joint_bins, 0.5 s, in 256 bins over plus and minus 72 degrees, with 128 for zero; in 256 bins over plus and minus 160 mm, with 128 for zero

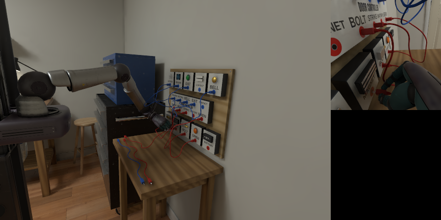R joints -15 80 24 58 82 -77 6, 734 118 91, 71 -16 -68, -10 -99 13, 1, tips 15 34 124, 16 56 126, 7 45 63, -10 43 56, -22 42 51. Torso joints 729. Base. Camera 200 -785 456, 46 86 -23, 89 -46 4

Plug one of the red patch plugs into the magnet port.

128 130 128 125 128 128 126 0 128 129 128 128 127 128 128 128 128 128 128 128 128 128 128 128 128 128 128
